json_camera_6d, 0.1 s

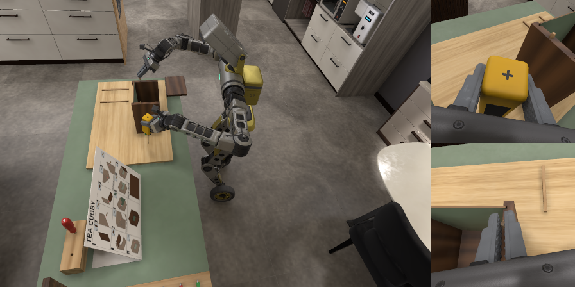R -415 -377 1391, -72 61 32, -39 -74 55, 6. L -331 -113 1226, -79 -12 60, 53 -62 58, 42. Base. Camera 2019, 11 -63 -77
{"right": {"position": [-0.415, -0.377, 1.391], "rotation": [-0.575, -0.277, -0.770, -0.386, -0.739, 0.553], "gripper": 0.006}, "left": {"position": [-0.331, -0.113, 1.226], "rotation": [-0.300, -0.777, -0.553, 0.531, -0.618, 0.580], "gripper": 0.042}, "base": [0.000, 0.000, 0.000]}

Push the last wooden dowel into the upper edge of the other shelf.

{"right": {"position": [-0.415, -0.373, 1.395], "rotation": [-0.574, -0.277, -0.771, -0.386, -0.739, 0.553], "gripper": 0.000}, "left": {"position": [-0.331, -0.113, 1.225], "rotation": [-0.298, -0.777, -0.554, 0.531, -0.617, 0.581], "gripper": 0.032}, "base": [0.000, 0.000, 0.000]}
